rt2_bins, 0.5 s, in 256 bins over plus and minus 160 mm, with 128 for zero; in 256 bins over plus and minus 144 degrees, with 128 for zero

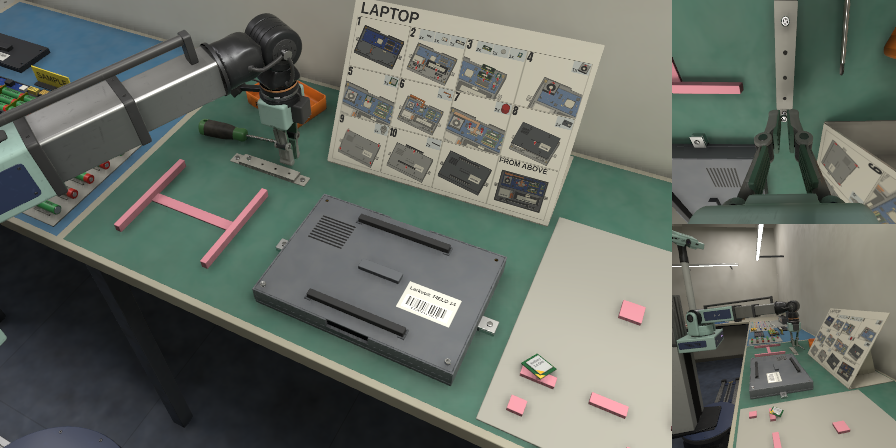R 652 -331 58, 0 0 -100, 100 3 0, 7. Base. Camera -59 -847 820, 58 35 -74, 46 -88 -6

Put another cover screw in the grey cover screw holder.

0 128 130 121 128 128 127 255 128 128 128
